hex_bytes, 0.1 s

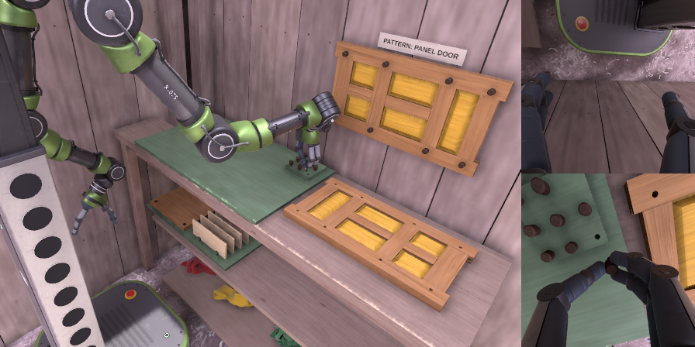R 185 635 1055, 7 100 1, 53 -3 -85, 4, tips 0 -10 144, 12 11 146, -12 10 146. L -585 956 1066, -12 98 -12, -68 -18 -71, 126, tips 0 75 145, 12 -74 147, -12 -74 147. Base. Camera 1574, 3 54 84, 100 -5 0

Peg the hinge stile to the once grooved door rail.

7AC8197F47CB8BC69FFFF800800800800800800800800800800800800800800800000800800800800800800800800800800800800
